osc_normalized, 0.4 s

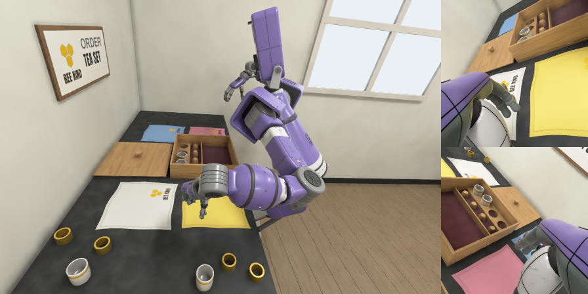R 365 -260 283, 0 0 -100, 53 85 0, 96, tips 15 -12 123, 21 106 124, 4 106 125, -13 107 122. L 137 527 140, 0 -1 -100, -88 48 -1, 57, tips 15 -10 124, 24 -82 125, 6 -83 125, -10 -41 66. Base. Camera -116 945 648, 36 -79 -49, -88 -46 10

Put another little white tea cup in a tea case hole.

[0.000, 0.000, 0.000, 0.000, 0.000, 0.000, -1.00, 0.000, 0.000, 0.000, 0.000, 0.000, 0.000, 0.000, 0.000, 0.000, 0.000, 0.000, 0.000, -0.350, 0.380, -0.024, 0.006, -0.007, 0.293, -0.20, 0.000, 0.000, 0.000, 0.000, 0.000, 0.000, 0.000, 0.000, 0.000, 0.000, 0.000, 0.000, 0.000, 0.000, 0.000]
